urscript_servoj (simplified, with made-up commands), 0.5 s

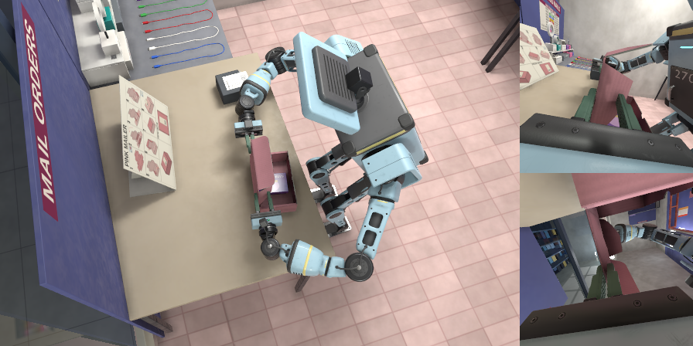R joints 63 45 -48 112 131 -34 106, 472 -52 169, 14 99 1, -99 14 -1, 5. L joints 86 55 -71 92 -15 63 -99, 488 147 168, -14 -99 0, -99 14 0, 37. Torso joints 378. Base. Camera 712 719 1682, -14 -40 -91, -96 29 3
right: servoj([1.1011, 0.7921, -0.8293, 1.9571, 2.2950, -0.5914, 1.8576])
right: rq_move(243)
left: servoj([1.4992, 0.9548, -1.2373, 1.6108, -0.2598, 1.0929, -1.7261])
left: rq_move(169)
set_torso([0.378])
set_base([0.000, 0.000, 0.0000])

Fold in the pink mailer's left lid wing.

right: servoj([1.1020, 0.7920, -0.8323, 1.9597, 2.2926, -0.5889, 1.8599])
right: rq_move(255)
left: servoj([1.5121, 0.9012, -1.2386, 1.5826, -0.2782, 1.0713, -1.7083])
left: rq_move(255)
set_base([0.000, 0.000, -0.0002])
